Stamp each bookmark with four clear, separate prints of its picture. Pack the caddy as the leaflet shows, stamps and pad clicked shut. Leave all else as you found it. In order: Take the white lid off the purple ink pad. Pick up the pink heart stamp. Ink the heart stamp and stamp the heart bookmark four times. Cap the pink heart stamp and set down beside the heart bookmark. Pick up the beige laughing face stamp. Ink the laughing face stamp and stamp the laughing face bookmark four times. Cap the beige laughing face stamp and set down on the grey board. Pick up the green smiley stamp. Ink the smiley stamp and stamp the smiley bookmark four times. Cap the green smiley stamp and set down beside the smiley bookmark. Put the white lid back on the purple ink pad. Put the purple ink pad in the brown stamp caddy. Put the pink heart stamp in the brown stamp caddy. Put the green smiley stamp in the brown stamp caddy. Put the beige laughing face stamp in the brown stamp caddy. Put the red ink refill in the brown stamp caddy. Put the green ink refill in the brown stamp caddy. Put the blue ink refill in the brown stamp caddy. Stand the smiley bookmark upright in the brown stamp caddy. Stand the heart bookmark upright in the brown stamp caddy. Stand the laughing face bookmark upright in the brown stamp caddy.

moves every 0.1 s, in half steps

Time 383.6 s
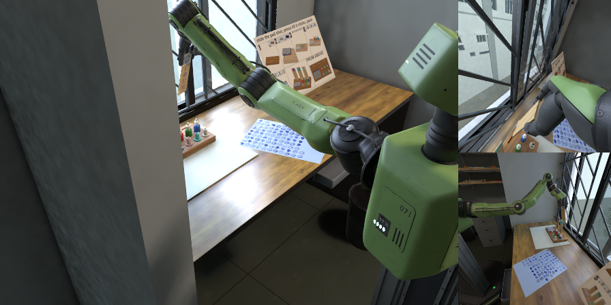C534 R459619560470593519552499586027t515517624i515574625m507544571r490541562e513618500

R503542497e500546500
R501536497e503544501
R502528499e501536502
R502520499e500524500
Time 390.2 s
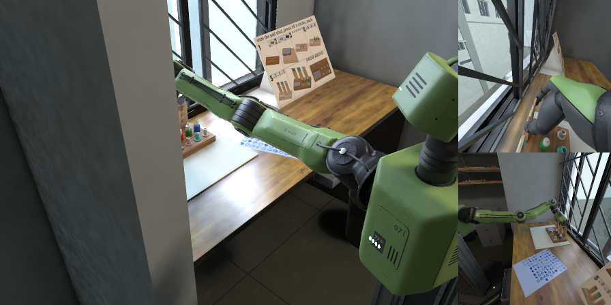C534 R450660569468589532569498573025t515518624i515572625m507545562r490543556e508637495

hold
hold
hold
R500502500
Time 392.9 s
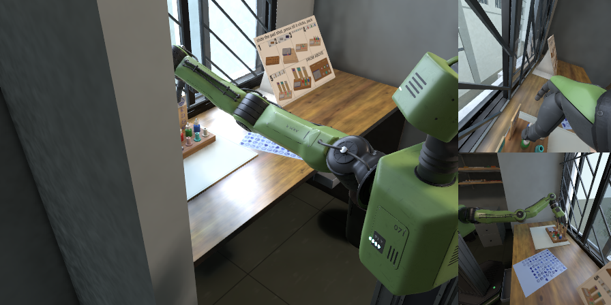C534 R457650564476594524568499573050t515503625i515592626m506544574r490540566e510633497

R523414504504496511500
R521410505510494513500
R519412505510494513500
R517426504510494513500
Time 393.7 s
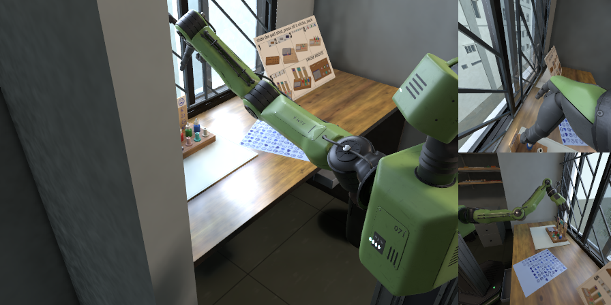C534 R463624565462588530563501578055t515500625i515594626m506544574r490540566e516627502

hold
hold
hold
hold
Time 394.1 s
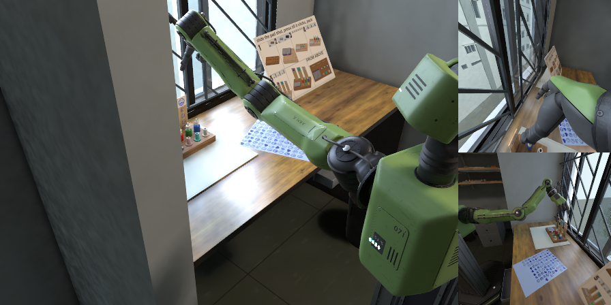C534 R463624566462588530563501577055t515500625i515594626m506544574r490540566e516627502

hold
hold
hold
hold
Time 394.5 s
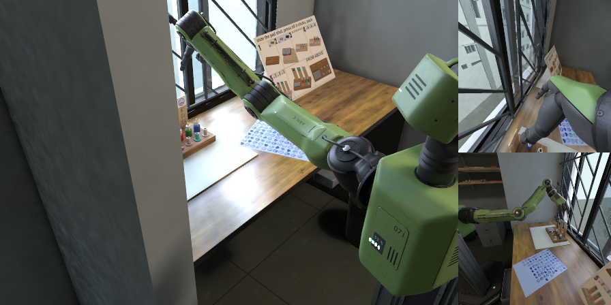C534 R463624566462588530563501577055t515500625i515594626m506544574r490540566e516627502

done
